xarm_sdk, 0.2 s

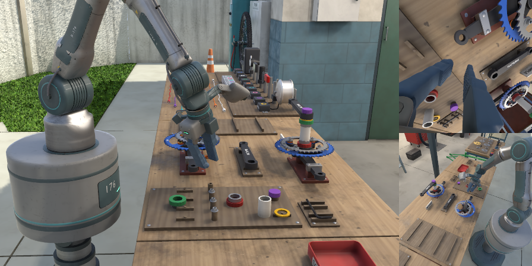R 504 -42 76, 16 31 -94, 45 83 35, 27. Base. Camera 756 -1114 513, -25 92 -32, 97 26 0
arm.set_servo_cartesian([504.1, -42.4, 76.1, 159.7, -0.2, 151.7])
arm.set_gripper_position(258)
base.move(0.0, 0.0, 0.0)

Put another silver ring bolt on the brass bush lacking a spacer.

arm.set_servo_cartesian([519.8, -104.7, 68.6, 152.3, -0.1, 149.6])
base.move(0.0, -0.1, 0.0)
